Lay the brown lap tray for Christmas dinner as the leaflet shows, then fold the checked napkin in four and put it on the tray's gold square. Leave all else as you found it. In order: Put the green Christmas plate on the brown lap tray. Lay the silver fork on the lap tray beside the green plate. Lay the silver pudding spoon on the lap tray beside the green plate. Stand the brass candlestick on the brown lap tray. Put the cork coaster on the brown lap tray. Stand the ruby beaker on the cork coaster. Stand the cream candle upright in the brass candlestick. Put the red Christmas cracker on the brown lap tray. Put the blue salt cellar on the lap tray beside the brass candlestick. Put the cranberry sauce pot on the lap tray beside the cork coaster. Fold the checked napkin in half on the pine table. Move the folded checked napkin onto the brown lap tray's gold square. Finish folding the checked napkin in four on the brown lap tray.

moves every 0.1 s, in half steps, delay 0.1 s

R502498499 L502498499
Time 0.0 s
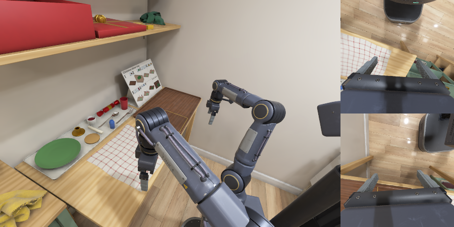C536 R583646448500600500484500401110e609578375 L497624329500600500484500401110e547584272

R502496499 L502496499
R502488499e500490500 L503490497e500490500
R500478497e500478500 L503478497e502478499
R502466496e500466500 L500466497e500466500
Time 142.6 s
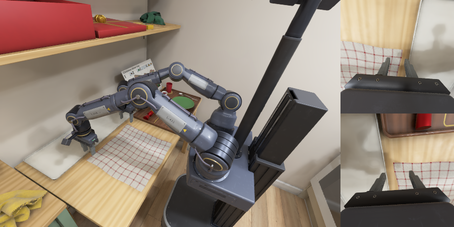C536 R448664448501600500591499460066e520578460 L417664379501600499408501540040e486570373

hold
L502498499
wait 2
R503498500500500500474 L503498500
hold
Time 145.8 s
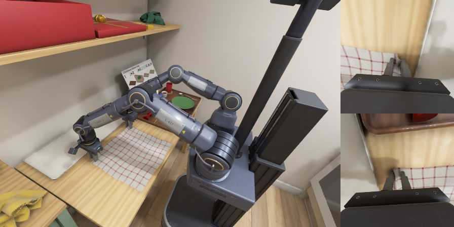C536 R452678445501600499591499458019e520583460 L421677378501600499409501542016e485574373

L506506498502500499495
R503502500500500500495 L506506498500500500495
L504506499
R503502500500500500497 L504506499500500500497
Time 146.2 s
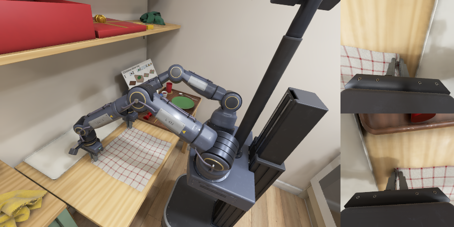C536 R453678445501600499591499458009e520582461 L421677378500600500409500542011e485573373

hold
R503502500500500500497 L503506500500500500497
hold
hold
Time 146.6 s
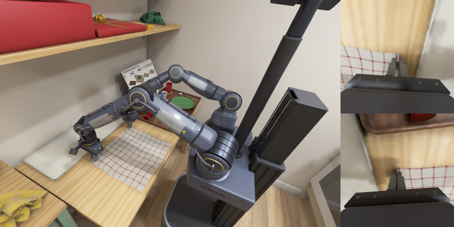C536 R453678445501600499591499458002e520582461 L421677378500600499409501542009e485573373

R507492496 L509494498
R513480494 L513482494
R515472493500500500504 L513472494
R513472494 L513472494500500500500e510482505
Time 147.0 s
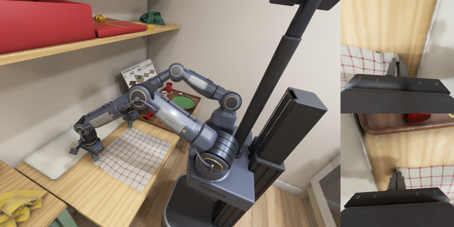C536 R454675444501600499591499458002e521580461 L423675377501600500409501542009e486571373

R509484498 L509484498
hold
L502498499
R502498499
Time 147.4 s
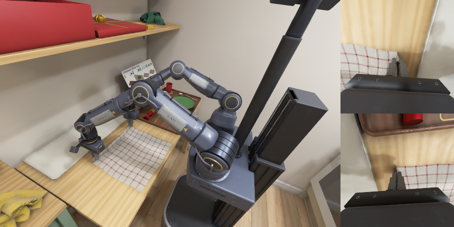C536 R455673444501600499591499458002e522577461 L424673377501600500409501542009e488568374

hold
hold
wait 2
R523478490 L522478492
R543456479 L543454479
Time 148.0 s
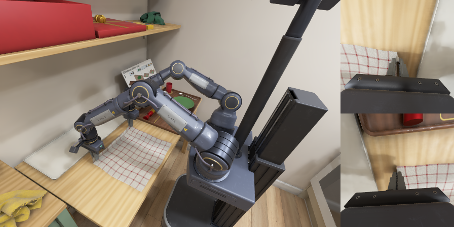C536 R455672444501600499591498458002e522577461 L424672376501600499409501542009e488568373

R554440474 L556440473
R559440470 L557440471
R562444470500500500500 L562444470
R566452466 L566452466
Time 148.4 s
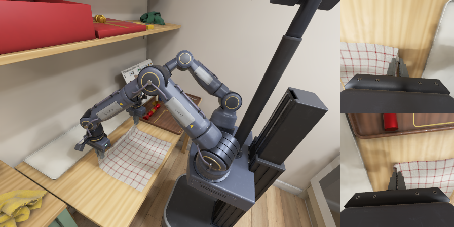C536 R467660438501600500591499458002e528563462 L436660370500600500409500542009e495554370

R573466463500500500500 L572464464e545446482
R576480463 L575478461500500500500e542454482
R576496463500500500500 L576496463e534462478
R576508460 L576508460500500500500e526470475
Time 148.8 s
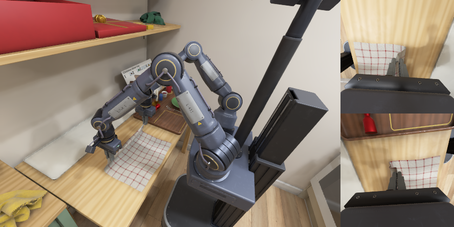C536 R482654430500600500591500458002e537550461 L451654363500600500409500542009e505541365

R575524461 L575522461e516480476
R569534464 L571534462e504490478
R556538470 L557538469e493500482
R546536476500500500500 L546536476e488506486
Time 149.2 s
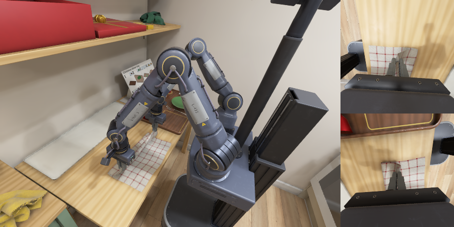C536 R497660422500600500591500458002e540545458 L466660354500600500409500542009e509536360

R525520486 L524520487e492506494
hold
hold
hold
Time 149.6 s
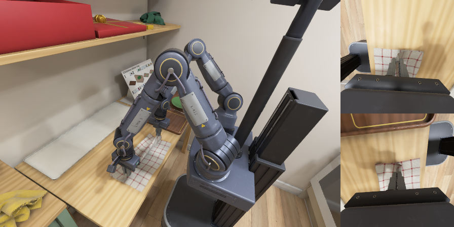C536 R502664419500600500591500458002e539546455 L470664352500600500409500542009e508537358

hold
R518516493 L519516491
R534534484 L538534483
R541542480500498500500 L544540480500498500500
R541540483 L542538482
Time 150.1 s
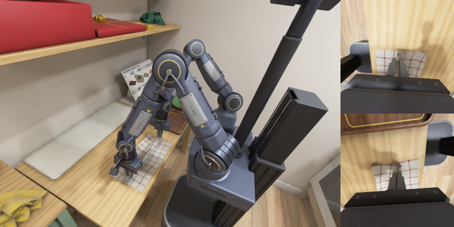C536 R505667418500600500591500458002e537546452 L474667350500600500409500542009e506538356

R534534487 L537534484
R528528489e486510481 L529528488
R516516494e491508489 L518516493
Re497504497
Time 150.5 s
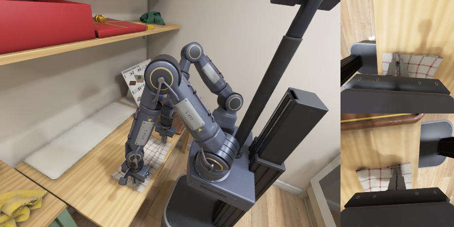C536 R512675414500600500591500459002e534548446 L481675347500600500409500541009e501541352

hold
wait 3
L501500502
hold
hold
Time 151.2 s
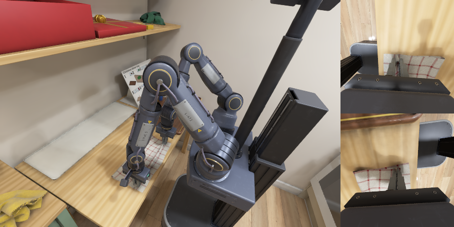C536 R512676414500600500591500459002e534549446 L482676346500600500409500541009e501541352

L503498500
hold
hold
R503500500501500502512 L501498502501500502505
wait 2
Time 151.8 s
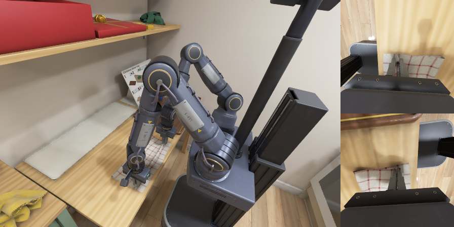C536 R512676414500600500591500459002e534548446 L482676347500600500409500541009e501541351

hold
hold
hold
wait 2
R522498492495500491526 L522498492496500493526
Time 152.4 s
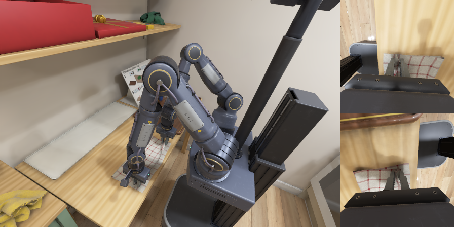C536 R512676414500600500591500459014e534548445 L482676347500600500409500541014e501541351

R541496483491500484500 L539496484493500485500
R544478483493500485500 L542480484491500484500
R534456487495500488500 L535462488494500487500
R522444492498506494500 L523444502498506494500e548462519
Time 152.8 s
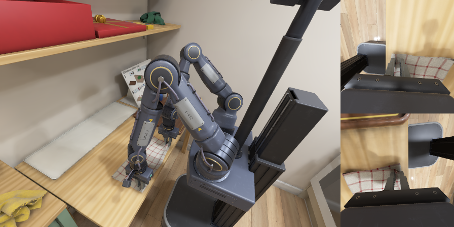C536 R518674411508600496591491459017e534549450 L488674344508600496409509541014e503540355

R513446497499514498500 L510438521500512497500e558458521
R506462500501524502500 L498454552503526497500
R500482503501532502500 L489478576503538497500
R495490504501536502500 L484490591503544497500
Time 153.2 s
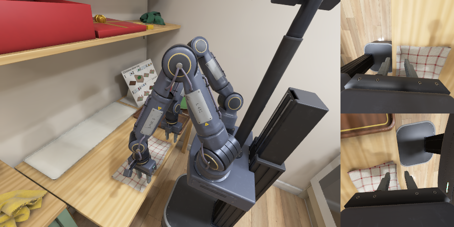C536 R521664410510599494586489450040e541542453 L490663349511599495414512550040e513533358

R497492505501536502500 L485494595505544496500
R498492504503540503500 L486494594505544496500e504510541
R497492505503544503500 L488494593505546496500e504512541
R497494505503548503500 L489494594506546495500e502514536
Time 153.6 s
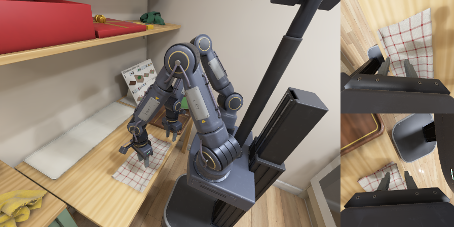C536 R520662411507600493569491428040e544539451 L487661369512599494435513575040e516534367

R495496507503550503500 L492496594507548496500e499516533
R497498505503550503500 L497498590506546498500
R497500505503550503500 L502500591505548496500
R495502507503550503500 L505502588505548496500
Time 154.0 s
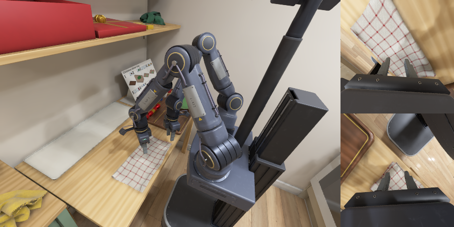C536 R519661413502600494538493408040e547536446 L485661389513599493466511593040e516537375

R495502507503550503500 L508504586507546496500
R497504508503550503500 L513506585507546496500e499522535
R498506507503550503500 L517506583505548496500
R498508507503550503500 L518506585505548496500
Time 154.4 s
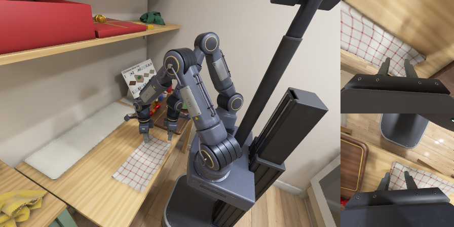C536 R518662414498600496501496400040e548534440 L486662408513599492502508600040e516542383

R495508507503550503500 L516506582507546496500
R497506505503544503500 L514506570506540498500
R498504504501534504500 L511504552503530497500
R500502503501518502500 L508502527502516499500
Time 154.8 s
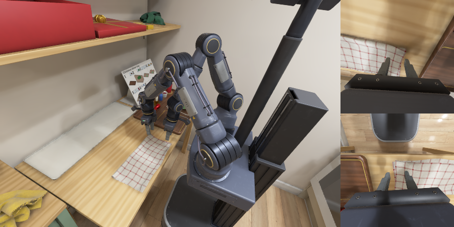C536 R517664416495600499465497406040e549534433 L490663425513599491535504593040e515547390

L502500509
hold
L502498499
hold
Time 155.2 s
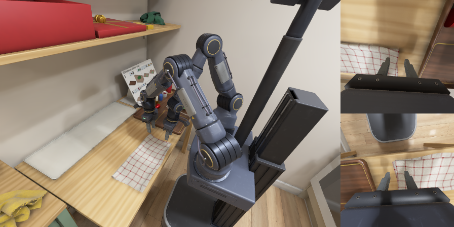C536 R517664416494600500458497409040e549534431 L490664429513599490542504591040e515549391

hold
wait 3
R503524495 L503522492e497510508
R503548492498500501500 L504546486503500500500e488522513
R503554495 L502556487
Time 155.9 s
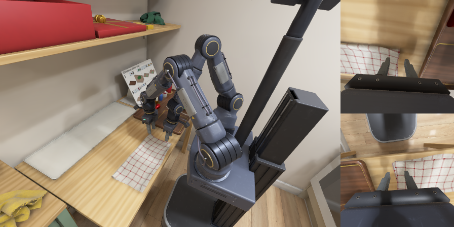C536 R517668416494600500458497409040e547535430 L491667428513599490542503591040e515550392

R505546496 L502548490
R505538496 L503538495
R502524499 L503524497
R502512499 L503512500
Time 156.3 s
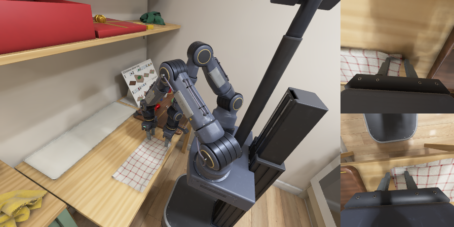C536 R517677415494600499458497409040e540542424 L491677426513599491542502591040e511555395

hold
hold
R500504497500500500495 L499506496500500500495
R499504493 L499506493
R496504490 L496506490
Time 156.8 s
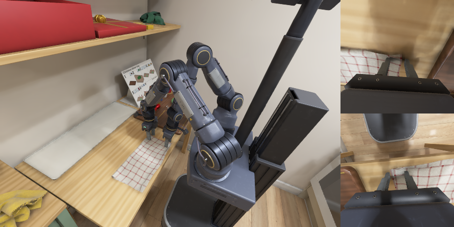C536 R517677415494600499458497409040e539543424 L491677426513599491542503591041e511556395

R495504488 L497506487502500499495
R495504488 L497506487502500499495
R496504490500500500495 L498506489499500498495
R498504489 L498506489499500498495
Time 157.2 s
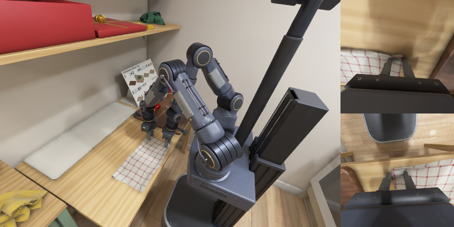C536 R517677413494600499458497409035e539543423 L490677425513599492542502591030e510555394

R498504491500500500495 L498506489500500500495
R498504489 L498506489500500500495
R498504491500500500495 L498506489500500500495
R499504493 L499506490500500500495
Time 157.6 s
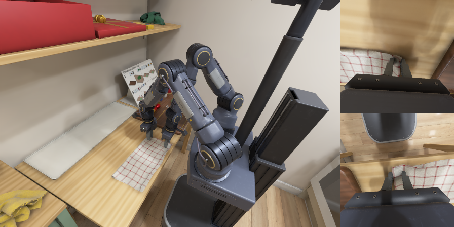C536 R516677412494600499458497409025e538544422 L489677423513599491542503591020e510555393

R502504496501500502495 L500506494500500500495
hold
R503504500500500500495 L500506497499500498496
hold
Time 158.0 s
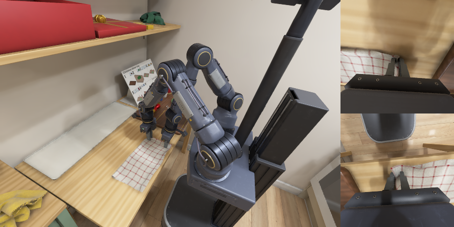C536 R515677411493600499458496409015e539544421 L489677423513599491542503591012e510555393

R504504502502500499497 L502506499500500500497
hold
R503506500502500499497
hold
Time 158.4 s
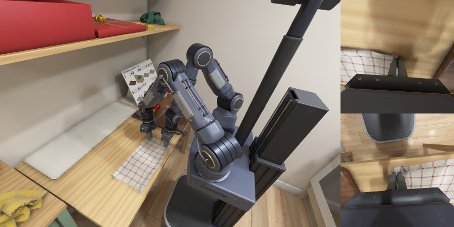C536 R515677411493600499458496409005e539544421 L489677423513599491542503591005e510555393

L500506497500500500497
R506506500500500500500
hold
R504502499500500500504 L500504497500500500504
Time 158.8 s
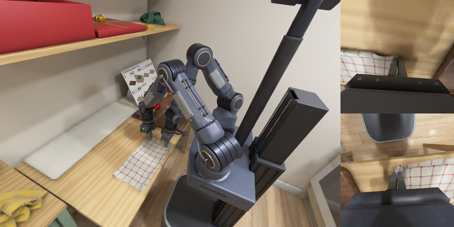C536 R515677411493600499458496409002e539544421 L489677422513599491542503591004e510555393

R503486495 L499488493
R501468492 L496470490
R501456489 L495454491e513470481
R499456490 L496454490e514470483
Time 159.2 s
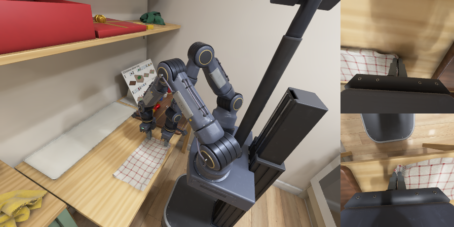C536 R515674410493600499458496409003e541541422 L489674421513599491542503591003e510553391

R499458490e524476522 L496456490e513474481
R498462491 L495462491
R500476494 L498476494
R502492496
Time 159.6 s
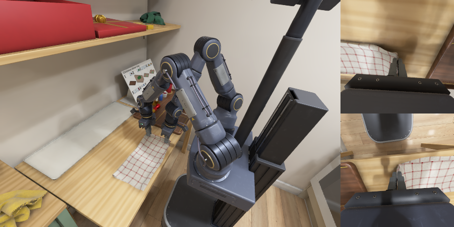C536 R514665408493600499458496409003e547536426 L488665419513599491542503591003e513547387

hold
hold
R512486526506500498500 L511484528506500498500
R525472553512500495500 L522470553512500495500
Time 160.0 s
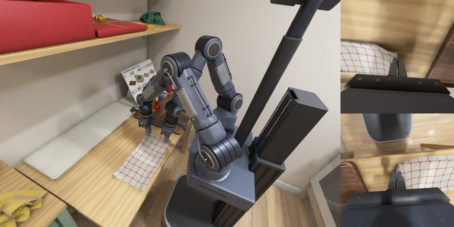C536 R514664408493600499458496409003e548535426 L488664419513599491542503591003e513546386

R529462567515500493500 L528462569514500495500
R532462570516500491500 L531462572516500494500
R532462573516500491500 L530460574516500494500e510496505
R533462575516498494500 L532462576516498494500e511498509
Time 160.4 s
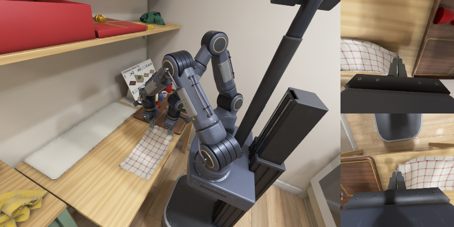C536 R519657421498600508458507409003e555530431 L493657432517599500542492591003e514545385

R534466576516500494500 L533466577516498494500e508502512
R533468577515500493500 L533468577516500494500e503508513
R533472577515500493500 L532472576515500493500e504512517
R534476579515500493500 L530476577513500494500
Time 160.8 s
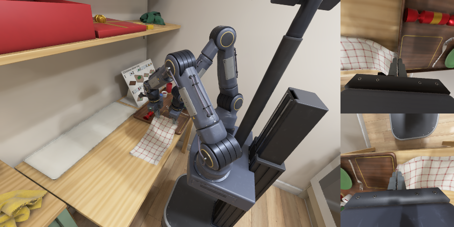C536 R526650437503598519459518411003e564525437 L500649449522597511541480589003e516545387

R536480580515500493500 L533480580514500495500
R536484580513500494500 L533484580514500495500
R534488579514500495500 L533486580513500494500
R534490579513500494500 L531490579512498495500
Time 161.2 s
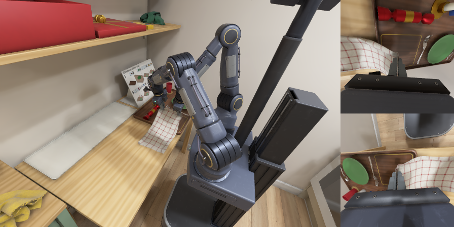C536 R533645454507596528460529413003e571523442 L507645466526594521540470587003e517549393

R534492582513500494500 L533492580512498495500
R534494582512500495500 L533494580513500497500e513532539
R536494580512500495500 L534494579513500497500e516536542
R536494580512500495500 L534494579512500495500e516540539
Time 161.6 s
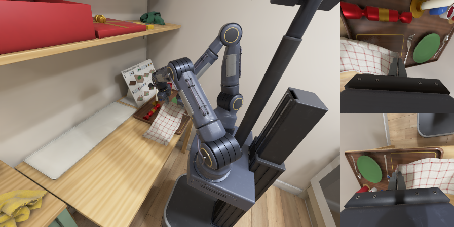C536 R540644472510593536462537415003e574522447 L514644483530591528538462584003e519555401

R534494579513500494500 L532494576512498495500
R533494577513500494500 L532494576512498495500
R532494573512500495500 L528494571510500496500
R525494563510500496500 L524494561510500496500
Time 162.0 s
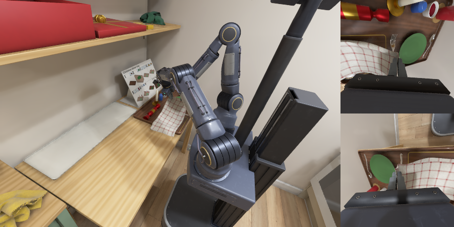C536 R547643489514589544464546419003e575522451 L521643501533588535536454581003e523565409

R516494537 L515496535
hold
R502498499 L500496497
hold
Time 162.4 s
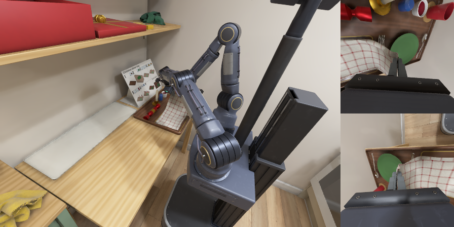C536 R550642498515587547464549421003e576523452 L524642509535585539535450579003e525572414

hold
hold
hold
R498522489 L496524490
R496546480 L494546481
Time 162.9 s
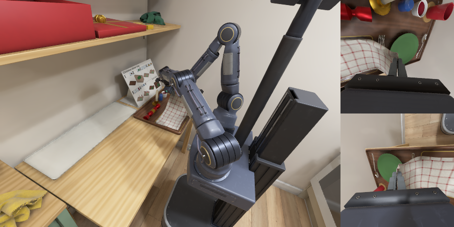C536 R550642498515587547464550421003e575523452 L524642509535585539535450579003e525571414

R489552469 L488552468
R486544459 L486542459
R482528446498498501500 L481528448501498502500
R479518436 L477518437498498501500
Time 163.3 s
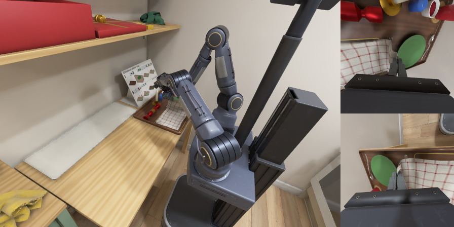C536 R548652492515586548465550421003e559528447 L522652504535585539535450579003e520571411

R475514432496498501500 L472512431496498501500e480466467
R472514429491498502500 L469514428493498504500
R471518430490498504500 L469516428491498505500
R471522427488498505500 L469520428488498505500
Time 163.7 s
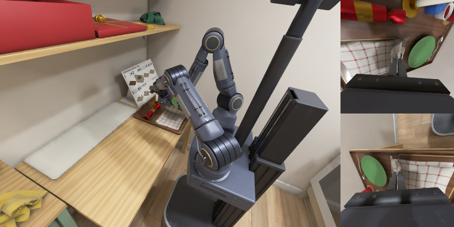C536 R542656478514588545465547419003e555530440 L516656490533587537535452581003e516564404

R471528430484500506500 L469526431484498506500
R473536436481500509500 L472534434481500509500
R478544450478500508500 L477542446479500510500
R483548462478500508500 L480546459479500510500
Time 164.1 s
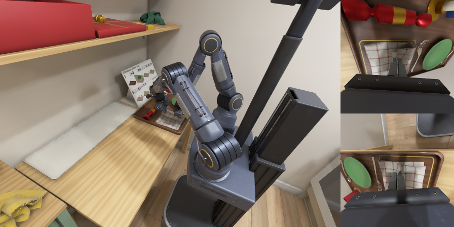C536 R536663464509593536464536414003e550533437 L510662475529592528536463586003e513560400

R488546474481500509500 L484546472481500509500
R491540481485500507500 L489540481484500506500e516528528
R496522490490500504500 L494522490491500505500
L499508496
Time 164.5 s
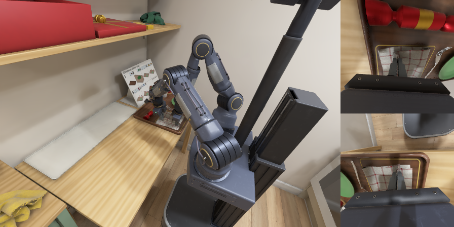C536 R532673458504597523462522410003e543538439 L506672469524596515537477590003e516565405

R502500499
R502500499
hold
hold
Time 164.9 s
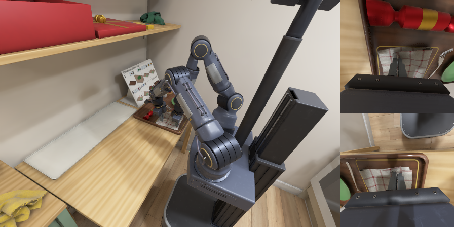C536 R532674457503598521462520410003e542539440 L506673468522596514538478590003e517565406

hold
R502498499500500500513 L500502497500500500513
hold
hold
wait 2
